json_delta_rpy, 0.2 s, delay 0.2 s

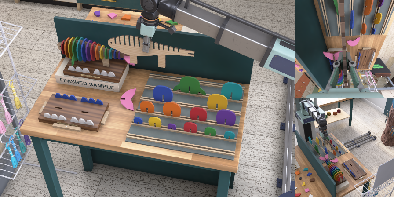R 815 -138 255, 14 0 -99, 0 100 0, 6. Base. Camera 412 1236 1384, 20 -68 -70, -97 -25 -4

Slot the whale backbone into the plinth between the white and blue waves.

{"arm": {"position": {"x": 38.9, "y": 23.9, "z": -4.6}, "grip": 0.00}}
